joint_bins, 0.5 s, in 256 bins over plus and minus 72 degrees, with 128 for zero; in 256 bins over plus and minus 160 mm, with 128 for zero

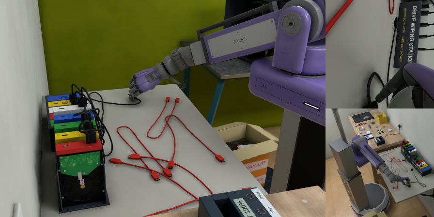R joints 85 64 50 66 -47 -157, 231 -581 24, 16 -72 -68, 97 26 -4, 7, tips 15 29 122, 15 66 123, 6 36 87, -8 31 78, -18 32 70. Torso joints 705. Base. Camera 911 569 604, -52 -74 -43, -82 57 2

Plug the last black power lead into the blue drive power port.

127 126 130 129 129 126 19 128 128 128 128 128 128 128 128 128 128 128 128 128 128 128 128 128 128 128
